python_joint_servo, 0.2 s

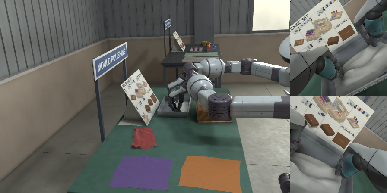R joints 123 62 -85 89 70 -60 31, 878 -434 37, 0 0 -100, 100 -1 0, 0, tips 19 44 154, 26 61 154, 6 58 153. L joints 122 1 -84 77 49 -85 74, 840 -253 36, 0 0 -100, -100 1 0, 0, tips 20 -48 154, 30 -64 155, 6 -62 154. Torso joints 290. Base. Camera 627 1549 733, 22 -92 -31, -98 -21 -6
right.servo_j([2.153, 1.087, -1.488, 1.551, 1.229, -1.050, 0.549])
right.gripper.move(0.000)
right.move_thumb(0.019, 0.044, 0.154)
right.move_index(0.026, 0.061, 0.154)
right.move_middle(0.006, 0.058, 0.153)
left.servo_j([2.133, 0.021, -1.464, 1.338, 0.864, -1.478, 1.299])
left.gripper.move(0.000)
left.move_thumb(0.020, -0.048, 0.154)
left.move_index(0.030, -0.064, 0.155)
left.move_middle(0.006, -0.062, 0.154)
torso.move(0.290)
base.move(0.000, 0.000, 0.000)

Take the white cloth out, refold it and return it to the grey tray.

right.servo_j([2.153, 1.083, -1.487, 1.545, 1.230, -1.050, 0.547])
right.move_thumb(0.024, 0.073, 0.144)
right.move_index(0.029, 0.044, 0.147)
right.move_middle(0.007, 0.053, 0.151)
left.servo_j([2.133, 0.018, -1.462, 1.325, 0.864, -1.473, 1.291])
left.move_thumb(0.024, -0.078, 0.143)
left.move_index(0.028, -0.045, 0.147)
left.move_middle(0.006, -0.055, 0.150)
